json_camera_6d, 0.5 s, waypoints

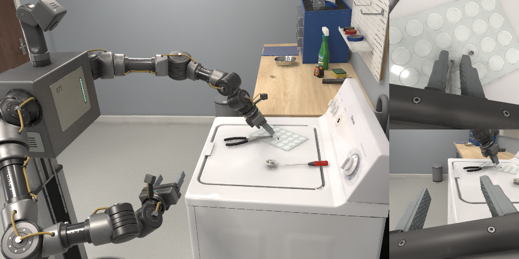R -76 151 1189, 28 -46 84, 90 -19 -40, 70. L 328 5 1625, 70 61 37, 10 42 -90, 18. Camera 775, -9 -90 -43
{"right": {"position": [-0.076, 0.151, 1.189], "rotation": [-0.344, -0.867, -0.360, 0.897, -0.190, -0.399], "gripper": 0.070}, "left": {"position": [0.328, 0.005, 1.625], "rotation": [0.704, -0.670, -0.235, 0.103, 0.425, -0.899], "gripper": 0.018}}

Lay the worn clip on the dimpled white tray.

{"right": {"position": [-0.076, 0.151, 1.190], "rotation": [-0.344, -0.867, -0.360, 0.897, -0.190, -0.399], "gripper": 0.070}, "left": {"position": [0.338, 0.020, 1.632], "rotation": [0.705, -0.665, -0.245, 0.088, 0.425, -0.901], "gripper": 0.018}}
